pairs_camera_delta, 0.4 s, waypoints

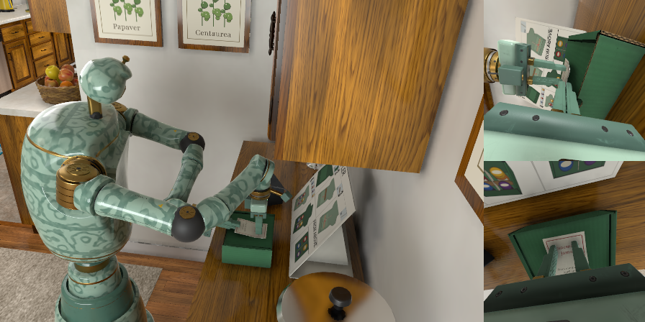R 55 210 1274, 1 88 47, -10 47 -88, 28. L -18 205 1278, 97 23 -1, -20 85 49, 0. Base. Camera 859, 4 -88 -47

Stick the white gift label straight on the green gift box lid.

R: position x=+0 y=+3 z=+2 rotation rx=+0.1 ry=+0.0 rz=+0.1 grip=+3 | L: position x=+0 y=+0 z=+0 rotation rx=+0.5 ry=-0.1 rz=+0.3 grip=+1 | base forward=+0 left=+0 turn_left=+0.0
